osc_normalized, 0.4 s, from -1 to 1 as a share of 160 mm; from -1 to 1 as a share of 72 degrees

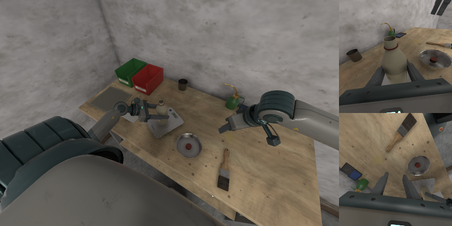R 506 -33 224, 22 20 -95, -68 73 0, 52. L 509 309 119, 66 -62 -42, -69 -72 0, 65. Camera 118 41 726, 52 32 -79, 52 -85 0

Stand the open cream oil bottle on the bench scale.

[0.000, 0.000, 0.000, 0.000, 0.000, 0.000, 0.18, -0.012, 0.007, -0.028, 0.000, 0.000, 0.000, 0.05]
